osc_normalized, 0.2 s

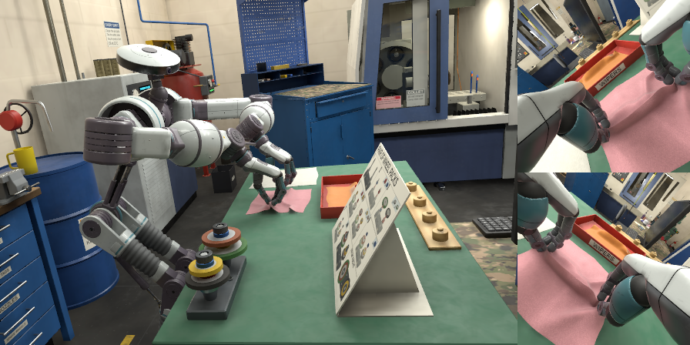R 573 -295 41, 0 1 -100, 100 5 0, 0, tips 22 51 150, 30 70 153, 6 69 153. L 611 -116 41, 0 0 -100, -96 29 0, 0, tips 22 -52 150, 30 -71 153, 6 -70 152. Base. Camera 668 -1687 546, -9 96 -28, 99 6 -11

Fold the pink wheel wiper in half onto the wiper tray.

[0.000, 0.001, 0.061, 0.000, 0.000, 0.000, 1.00, 0.000, 0.000, 0.000, 0.000, 0.000, 0.000, 0.000, 0.000, 0.000, 0.000, 0.000, 0.060, 0.000, 0.000, 0.000, 1.00, 0.000, 0.000, 0.000, 0.000, 0.000, 0.000, 0.000, 0.000, 0.000, 0.000, 0.000, 0.000]
